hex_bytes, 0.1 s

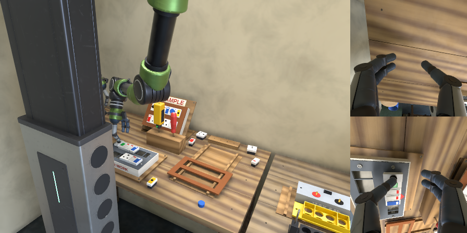R -235 587 1068, 11 98 18, 29 -20 94, 51, tips 0 -34 144, 12 34 147, -12 35 147. L -416 553 1382, 0 100 0, 91 0 -41, 53, tips 0 36 146, 12 -34 146, -12 -35 147. Base. Camera 676, 1 41 91, 100 -3 0

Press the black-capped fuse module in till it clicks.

7FD7F78158008008009528007F680E800800800800800800800800800800800800942800800800800800800800800800800800800
